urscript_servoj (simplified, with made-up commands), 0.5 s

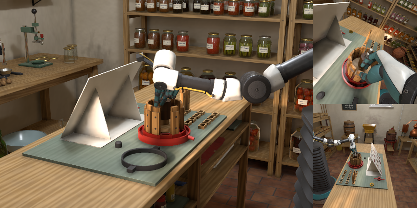R joints 55 -7 46 -46 -100 113, 631 -289 173, 29 -12 -95, -34 -94 1, 15, tips 15 32 124, 24 62 125, 7 62 125, -10 42 58, -22 41 52. Torso joints 415. Base. Camera 473 1258 639, 10 -95 -29, -99 -11 0
servoj([0.9642, -0.1190, 0.8110, -0.8058, -1.7530, 1.9640])
rq_move(214)
set_thumb([0.015, 0.032, 0.124])
set_index([0.024, 0.062, 0.125])
set_middle([0.007, 0.062, 0.125])
set_ring([-0.010, 0.042, 0.058])
set_little([-0.022, 0.041, 0.052])
set_torso([0.415])
set_base([0.000, 0.000, 0.0000])

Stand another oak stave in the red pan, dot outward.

servoj([0.7177, -0.0309, 1.3974, -0.7389, -1.7965, 1.4159])
rq_move(213)
set_thumb([0.016, 0.031, 0.124])
set_index([0.024, 0.062, 0.126])
set_middle([0.007, 0.062, 0.126])
set_ring([-0.010, 0.040, 0.065])
set_little([-0.021, 0.039, 0.057])
